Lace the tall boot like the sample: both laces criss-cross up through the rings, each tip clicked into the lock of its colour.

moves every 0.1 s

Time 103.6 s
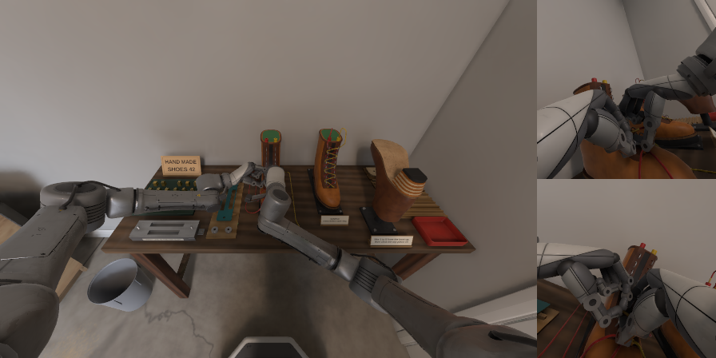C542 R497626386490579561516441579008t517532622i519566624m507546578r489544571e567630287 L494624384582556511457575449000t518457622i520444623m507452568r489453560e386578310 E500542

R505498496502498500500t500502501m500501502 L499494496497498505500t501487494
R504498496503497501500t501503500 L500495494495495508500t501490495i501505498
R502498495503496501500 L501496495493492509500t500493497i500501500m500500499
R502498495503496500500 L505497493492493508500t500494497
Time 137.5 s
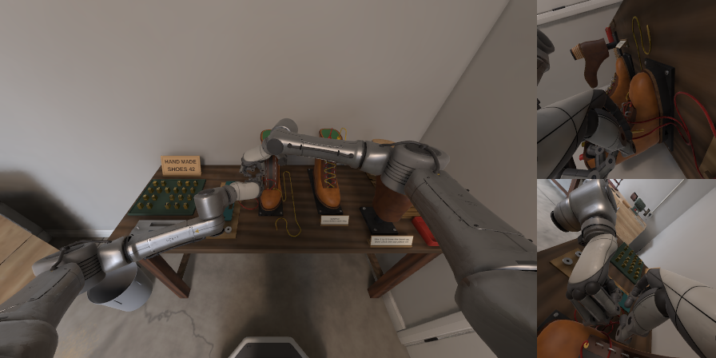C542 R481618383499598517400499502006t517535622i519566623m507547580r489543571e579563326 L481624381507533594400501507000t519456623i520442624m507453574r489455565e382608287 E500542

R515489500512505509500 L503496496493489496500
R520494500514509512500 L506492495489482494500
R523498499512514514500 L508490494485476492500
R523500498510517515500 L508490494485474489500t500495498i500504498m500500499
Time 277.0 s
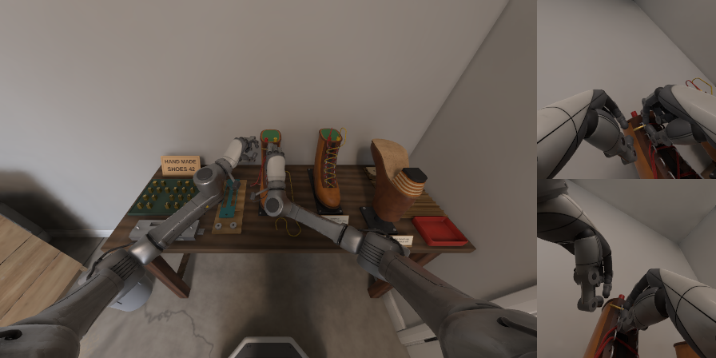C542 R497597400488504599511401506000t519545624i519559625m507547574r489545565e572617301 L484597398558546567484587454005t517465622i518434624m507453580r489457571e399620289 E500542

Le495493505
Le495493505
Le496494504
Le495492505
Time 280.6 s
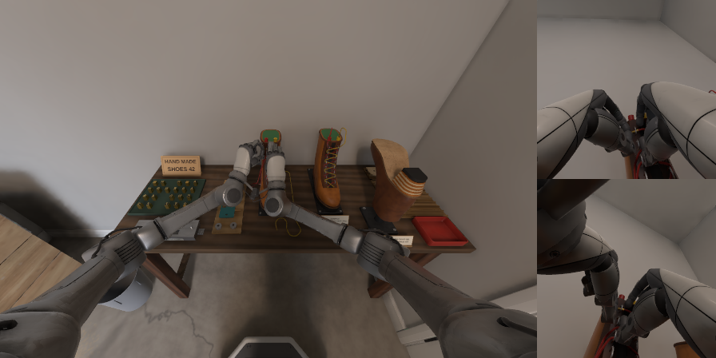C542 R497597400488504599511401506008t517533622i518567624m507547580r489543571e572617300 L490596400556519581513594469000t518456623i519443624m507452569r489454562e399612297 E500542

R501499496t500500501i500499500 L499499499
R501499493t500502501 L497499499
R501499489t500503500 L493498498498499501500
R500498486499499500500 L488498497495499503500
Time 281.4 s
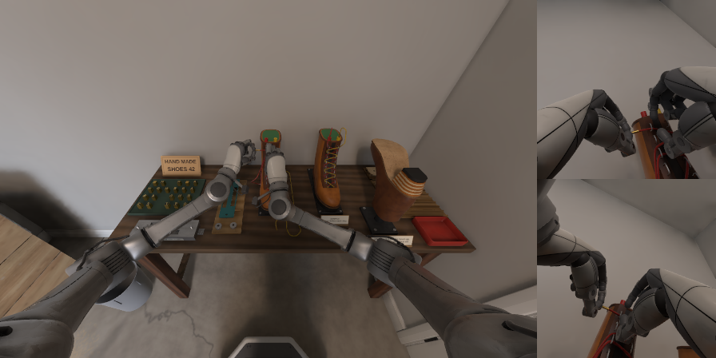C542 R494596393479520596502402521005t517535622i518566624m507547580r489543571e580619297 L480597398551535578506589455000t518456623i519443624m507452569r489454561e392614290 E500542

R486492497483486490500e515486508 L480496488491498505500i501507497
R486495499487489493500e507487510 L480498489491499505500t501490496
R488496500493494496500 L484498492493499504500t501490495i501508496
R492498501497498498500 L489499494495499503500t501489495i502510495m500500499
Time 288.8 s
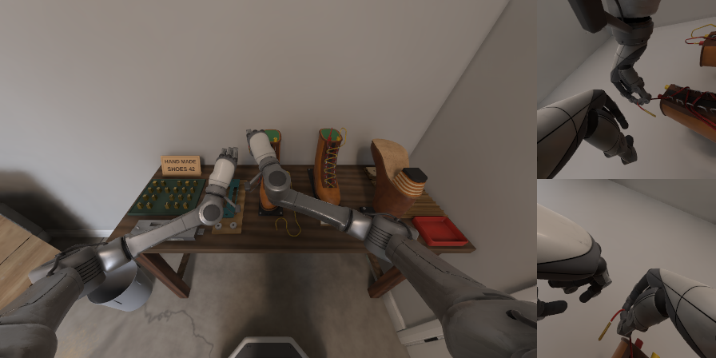C542 R480581394478535591474408529000t518542623i519557625m507548568r489546561e577607308 L463594386496509600459591490005t517465622i518434624m507453580r489457571e381609285 E500542

R497449499506499494500e502471519 L513494493505487527500
R499446500506499495500t501510496e503468519 L517491494500487525500
R500444500506499495500t501510496e503466518 L519490494496487524500
R500443500506499495500t501510496e503464518 L519489493494487523500
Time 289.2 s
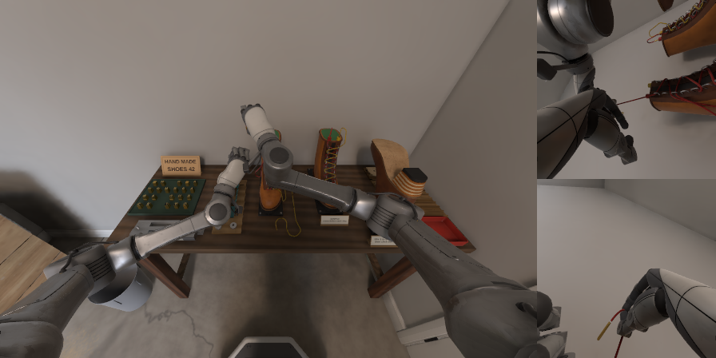C542 R479562395479529593467408521000t518542623i519556625m507548568r489546561e578593316 L467592384478502597433573483005t517465622i518434624m507453580r489457571e386611288 E500542

R501441501505499496500t501510496e502462517 L520488494493490522500
R501439502504499497500t501510496e501459516 L523487497492494522500
R502437502503499497500t501510496e501456515 L525487499491501522500
R502437502502500498500e501455513 L526486500490508522500
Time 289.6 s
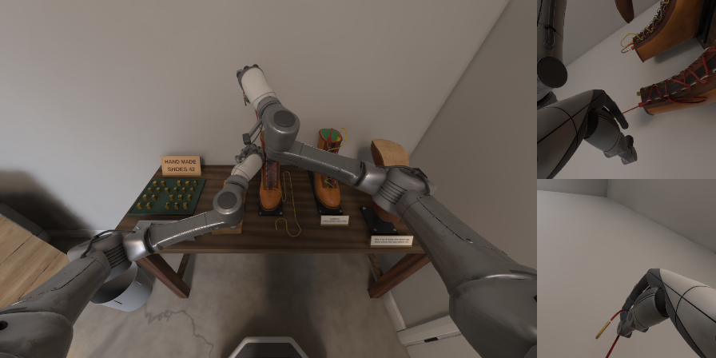C542 R479534397479524595460409514000t518541623i520556625m507548568r489546561e579576323 L477587383466503594414541468005t517465622i518434624m507453580r489457571e392608297 E500542

R502438502502500498500e499455511 L524485501488515522500
R501440501502500498500e498458508 L522484501485522521500
R500447500t501510497e496463506 L517485499482525518500
R498456498e495469504 L509487497479525513500
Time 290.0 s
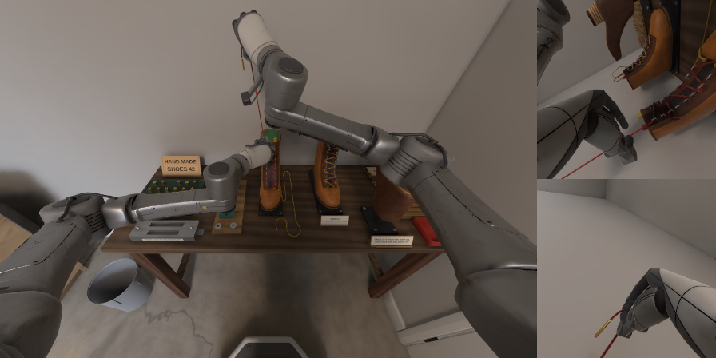C542 R479510398480523595458410513000t518541623i520556625m507548568r489546561e578557327 L488581384491516598401507490005t517465622i518434624m507453580r489457571e385581308 E500542

R498468497501500500500e494479503 L502490497482519508500
R498478497e495486502 L499493498490510502500
R499487498 L500497499
Rt502513495
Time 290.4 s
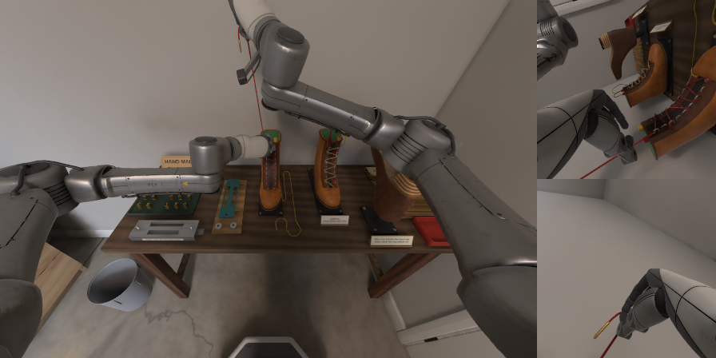C542 R478501398480522595458410512000t518540625i520554624m507548568r489546561e576550328 L489580383507531595400500507005t517465622i518434624m507453580r489457571e379563309 E500542

Rt502513495 L501498499500500500500
Rt502513495
Rt502513495
Rt502512495
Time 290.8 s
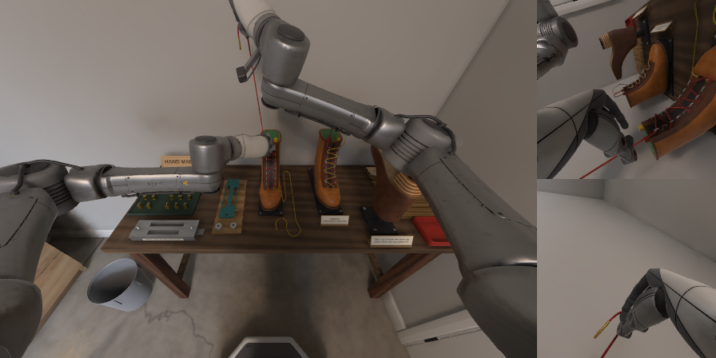C542 R478500398480522595458410512000t518540624i520554624m507548568r489546561e576550328 L489580383507531595400500507005t517465622i518434624m507453580r489457571e379563309 E500542

Rt502512495
Rt502512495
Rt502512495
Rt502512495
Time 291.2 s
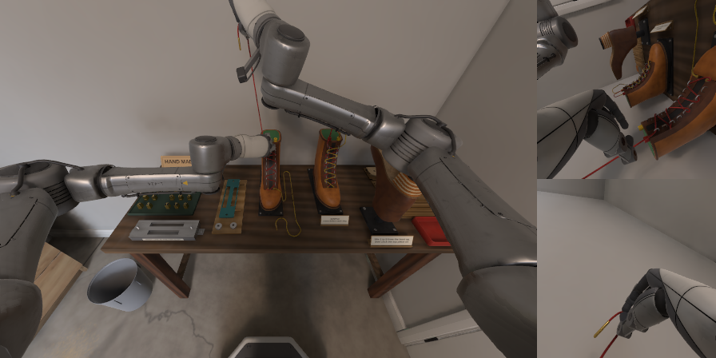C542 R478500398480522595458410512000t518540624i520554624m507548568r489546561e576550328 L489580383507531595400500507005t517465622i518434624m507453580r489457571e379563309 E500542

Rt502512495
Rt502512495
Rt502512495
Rt502512495
Rt502512495
Rt502512495
Rt502512495
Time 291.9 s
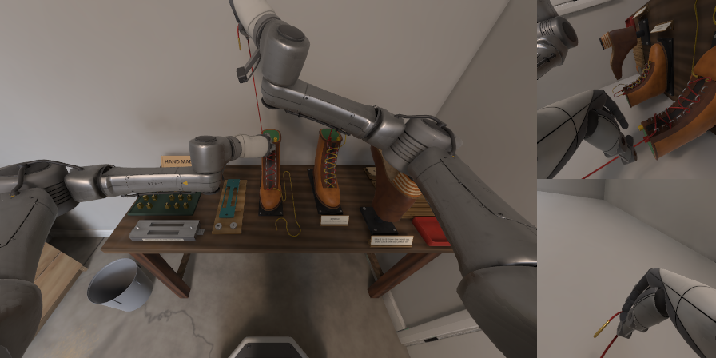C542 R478500398480522595458410512000t518540624i520554624m507548568r489546561e576550328 L489580383507531595400500507005t517465622i518434624m507453580r489457571e379563309 E500542

R500497499t502512495
R500494499t502512495
R500493498t502512495
R500493498t502512495
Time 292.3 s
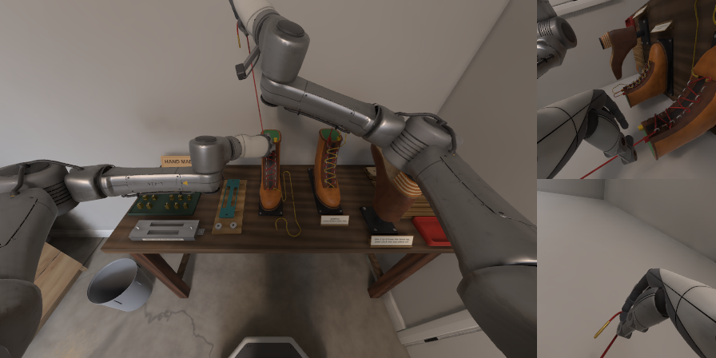C542 R478498398480522595458410512000t518540624i520554624m507548568r489546561e576549328 L489580383507531595400500507005t517465622i518434624m507453580r489457571e379563309 E500542

R500493498t502512495
R500493498t502512495
R500492498t502512495
R500492498t502512495
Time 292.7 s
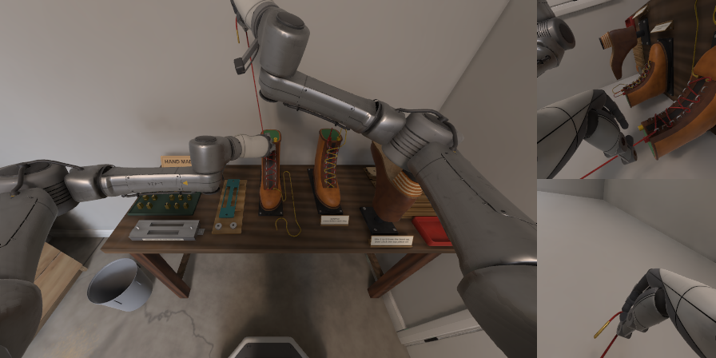C542 R477496398480522595458410512000t518540624i520554624m507548568r489546561e575547328 L489580383507531595400500507005t517465622i518434624m507453580r489457571e379563309 E500542

R500493498t502512495
R500494498t502512495
R500493498t502512495
R500493498t502512495
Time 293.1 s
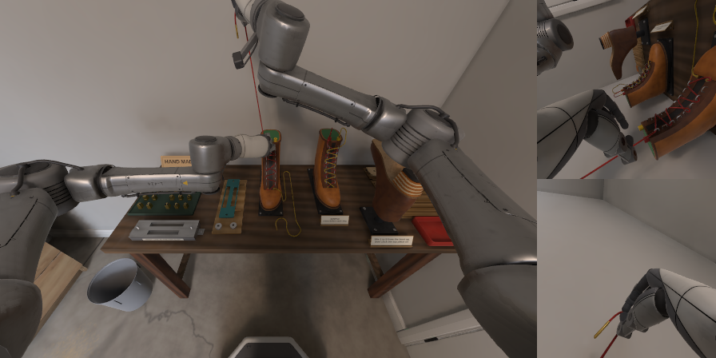C542 R477493398480522595458410512000t518540624i520554624m507548568r489546561e574545329 L489580383507531595400500507005t517465622i518434624m507453580r489457571e379563309 E500542

R500493498t502512495
R500492498
R500491497t502513495
R500490496t502513495
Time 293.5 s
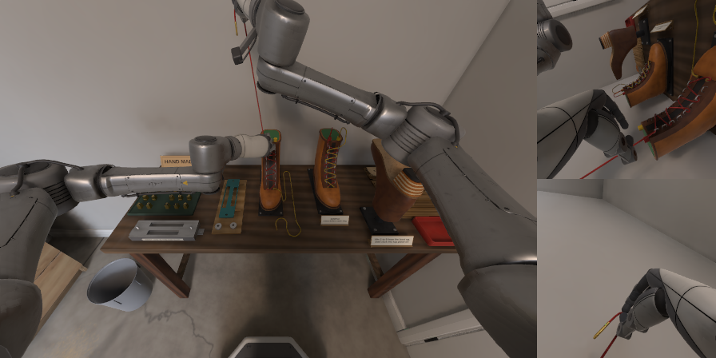C542 R477492398480522595458410512000t518539625i520553623m507548568r489546561e574544328 L489580383507531595400500507005t517465622i518434624m507453580r489457571e379563309 E500542

R501499496t502513495
Rt502515494
Ri501496498
Rt502515495
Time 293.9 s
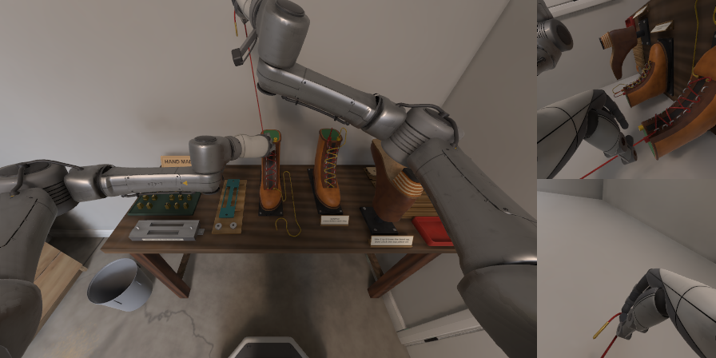C542 R477492398480522595458410512000t517539625i521552623m507548568r489546561e574544329 L489580383507531595400500507005t517465622i518434624m507453580r489457571e379563309 E500542

Rt502515495
hold
R501498498t502515494i500495497
Rt502515494
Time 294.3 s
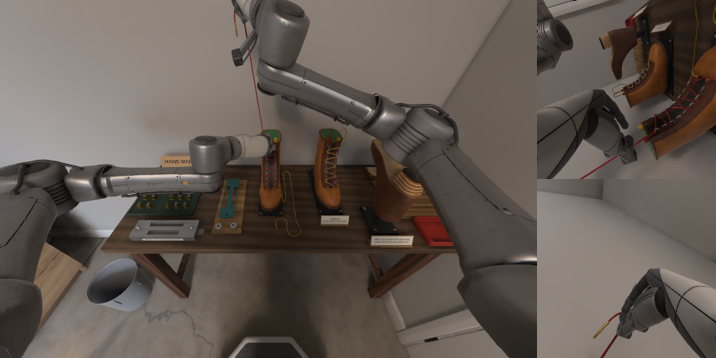C542 R477493398480522595458410512000t518540625i521552623m507548568r489546561e574544328 L489580383507531595400500507005t517465622i518434624m507453580r489457571e379563309 E500542

Rt502515494
Rt502515494
R502498500500500499500t502515494
R507499507499499498500t502515494
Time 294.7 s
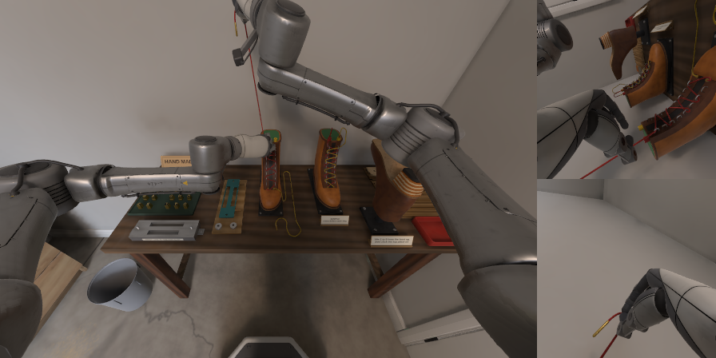C542 R477493399480522595457410512000t518540625i520552623m507548568r489546561e574544328 L489580383507531595400500507005t517465622i518434624m507453580r489457571e379563309 E500542

R513501517497498496500t502514494
R521505530495497493500t502514494
R526508539492497490500t502514494e517477494
R528510543489498488500t502513495e516465492
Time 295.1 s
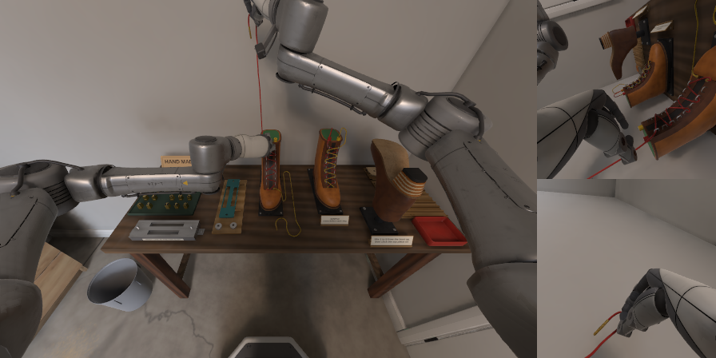C542 R486496413480533592447417518000t518542625i520553623m507548568r489546561e580539327 L489580383507531595400500507005t517465622i518434624m507453580r489457571e379563309 E500542

R527513541487499486500t502513495i501494497e511456490
R524518534486499485500t502512495
R522523526486498484500t502512495
R521527520486497484500t502512495
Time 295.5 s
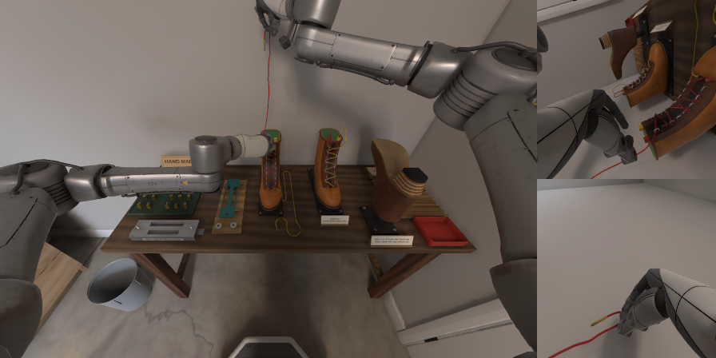C542 R494504426486552585431434530000t518542625i520553623m507548568r489546561e584520322 L489579383507531595400500507005t517465622i518434624m507453580r489457571e379563309 E500542

R519531516487497484500t502512495
R517534512488496484500t502512495
R515536507489495485500t502512495
R513538502490495487500t502512495
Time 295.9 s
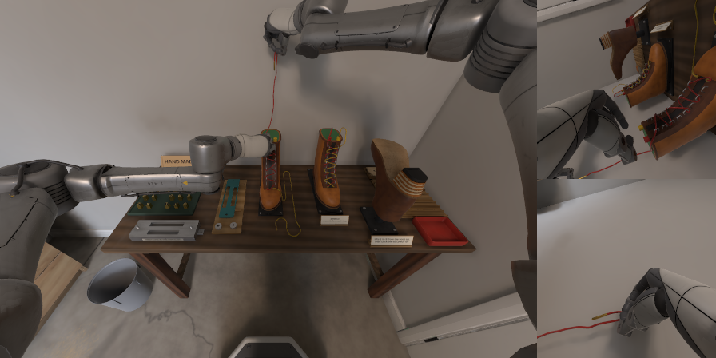C542 R503521432496568573415459534000t518542625i520553623m507548568r489546561e579502316 L489580383507531595400500507005t517465622i518434624m507453580r489457571e379563309 E500542

R510540499491495487500t502512495
R508543498491493488500t502512495
R507544498491492489500t502512495
R506545498491492490500t502512495e493530516
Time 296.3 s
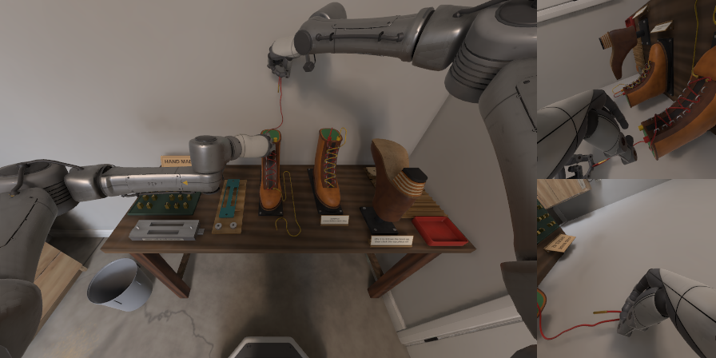C542 R506540432501577564407478528000t518542625i520553623m507548568r489546561e577506319 L489580383507531595400500507005t517465622i518434624m507453580r489457571e379563309 E500542

R504544498492491491500t502512495e490529515
R501543497493490491500t502512495e487531515
R499541496493490491500t502512495e483530514
R496533492493490493500t502512495e483523511
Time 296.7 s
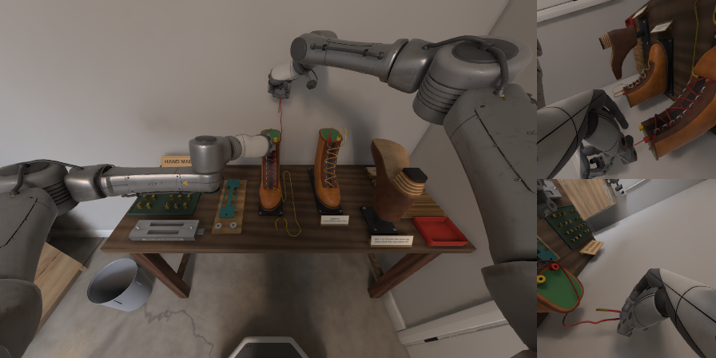C542 R506559431502583555402492516000t518542625i520553623m507548568r489546561e573518324 L489580383507531595400500507005t517465622i518434624m507453580r489457571e379563309 E500542

R492522487493491494500t502512495
R487510479494491495500t502512495
R484500474494491495500t502512495 L501498499
R483496473494491496500t502512495 L501497501
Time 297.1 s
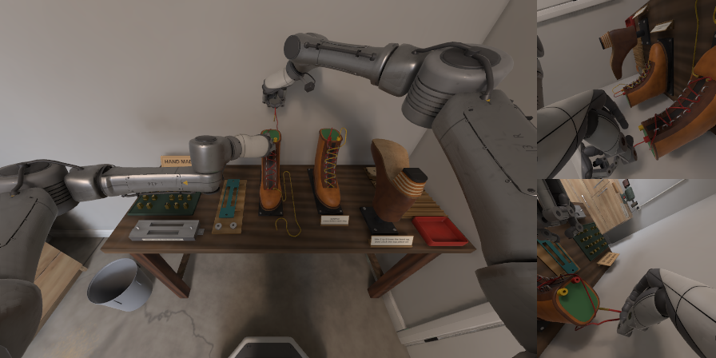C542 R501563424502587548400500504000t518542625i520553623m507548568r489546561e570520325 L489580383507531595400500507005t517465622i518434624m507453580r489457571e379563309 E500542

R484498474494491496500t502512495 L502494506
R488502476494491496500t502512495 L505490514
R491505477495491496500t502512495 L507485521
R494506478495493496500t502512495e495501500 L508481525
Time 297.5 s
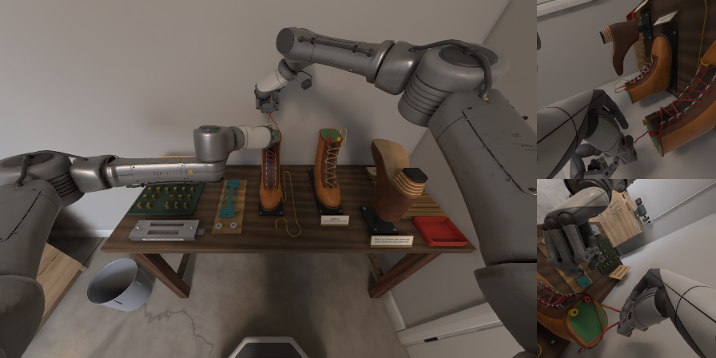C542 R495565412501591541401506489000t518542625i520553623m507548568r489546561e569519325 L491575391507532595400500507005t517465622i518434624m507453580r489457571e382560312 E500542

R495506479496495496500t502512495e495498500 L508481523
R496504484497497497500t502512495 L506485517
R498502489498498498500t502512495 L504491510
R499500494t502512495 L501495504501500500500
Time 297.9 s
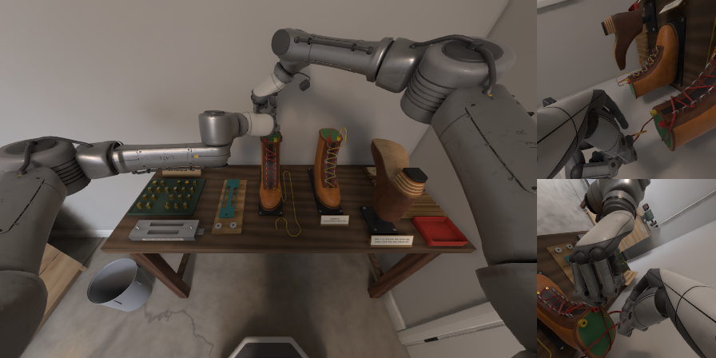C542 R493566407503593538402510484000t518542625i520553623m507548568r489546561e569518325 L493570398507531595400500507005t517465622i518434624m507453580r489457571e386554315 E500542

Rt502512495
Rt502512495 L500499499
Rt502512495
Rt502512495
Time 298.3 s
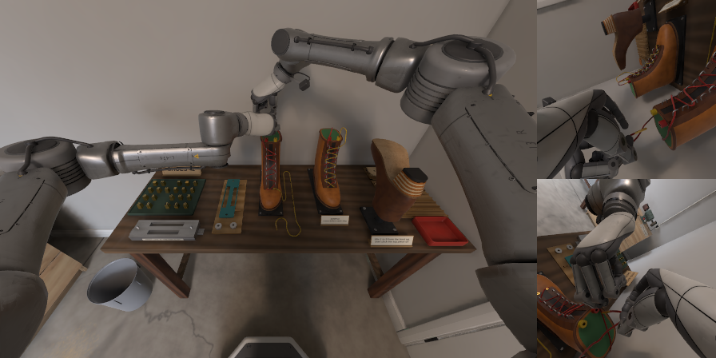C542 R493566407503593537402510484000t518542625i520553623m507548568r489546561e569518325 L493569398507531595400500507005t517465622i518434624m507453580r489457571e386554315 E500542

Rt502512495
Rt502512495
Rt502512495
Rt502512495 L502500501501500500500
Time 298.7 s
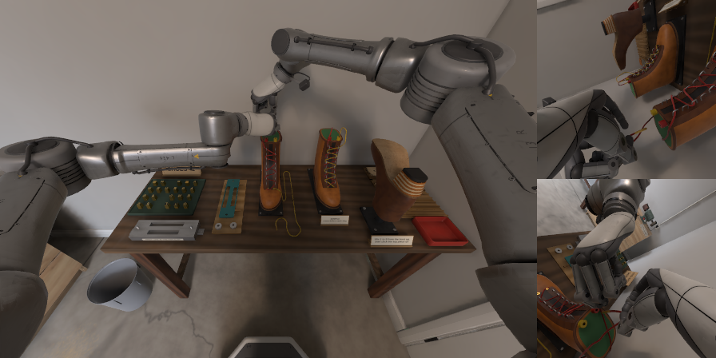C542 R493566407503593537402510484000t518542625i520553623m507548568r489546561e569518325 L493569398507531595400500507005t517465622i518434624m507453580r489457571e386554315 E500542

Rt502512495 L505502505504501499500
Rt502512495 L506504508506501498500
Rt502512495 L505505511505500498500
Rt502512495 L503504511503500499500
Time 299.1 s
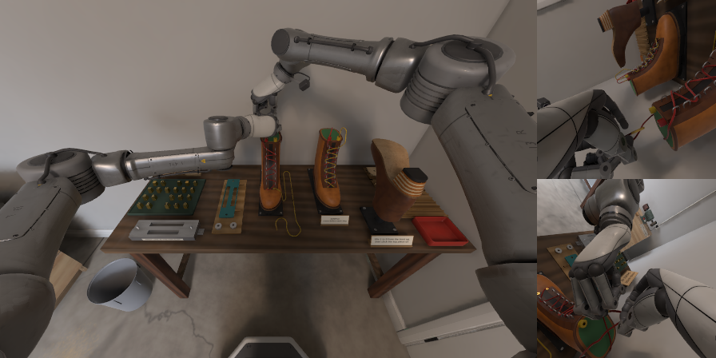C542 R493566407503593537402510484000t518542625i520553623m507548568r489546561e569518325 L495571402508524597400502508005t517465622i518434624m507453580r489457571e389562316 E500542

R501499498t502512495 L503501508
Rt502512495 L501500504501500500500
Rt502512495
Rt502512495
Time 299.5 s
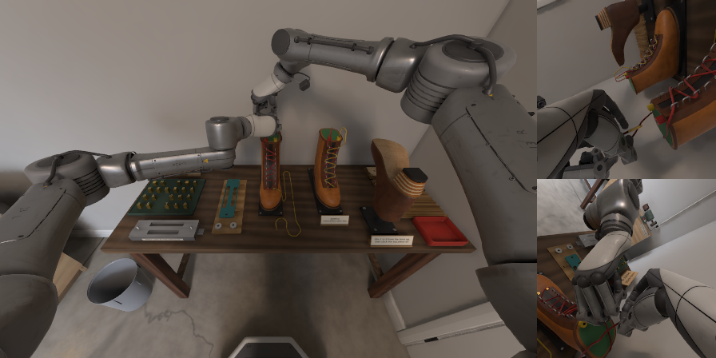C542 R493566407503593537402510484000t518542625i520553623m507548568r489546561e569518325 L495572404508523597400502508005t517465622i518434624m507453580r489457571e390563317 E500542

Rt502512495
Rt502512495 Lt500498501i500504500
Rt502512495 L501499499t501496501i501505500
Rt502512495 Lt501496500i501506500
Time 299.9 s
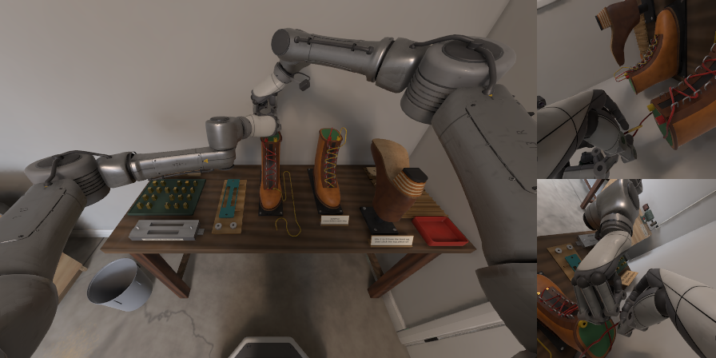C542 R493566407503593537402510484000t518542625i520553623m507548568r489546561e569518325 L495572404508523597400502508001t518462623i519437624m507453580r489457571e390563317 E500542

Rt502512495 Lt501494500i501506500
Rt502512495 Lt501494500i500506500
Rt502512495 Li501506499
Rt502512495 Lt500499499i500502499
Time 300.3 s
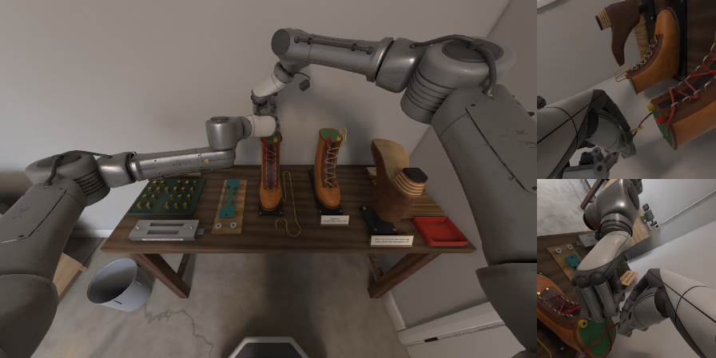C542 R493566407503593537402510484000t518542625i520553623m507548568r489546561e569518325 L495572404508523597400502508000t518458623i519441625m507453580r489457571e390563317 E500542

Rt502512495 Lt501495498i501505497m500500499r500500499
Rt502512495 Lm500500497r500500497
Rt502512495 Li501505498
Rt502512495 Lm500500497r500500497
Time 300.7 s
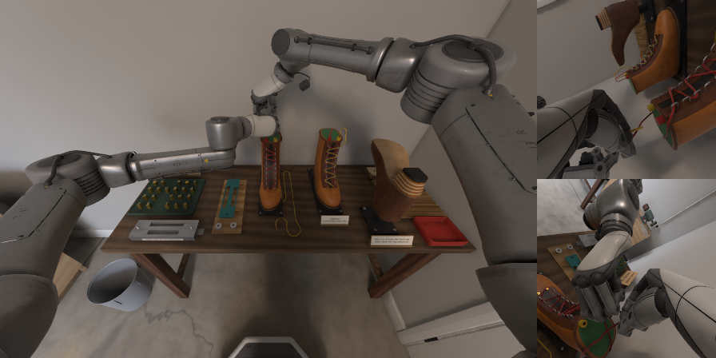C542 R493566407503593537402510484000t518542625i520553623m507548568r489546561e569518325 L495572404508523597400502508000t518458623i519442624m507453578r489457569e390563317 E500542

Rt502512495 Lm500500497r500499497
Rt502512495
Rt502512495 Lm500500498
Rt502512495
Rt502512495
Rt502512495 Lm500500499r500500499
Rt502512495 Lt501495498
Rt502512495 Li501505497
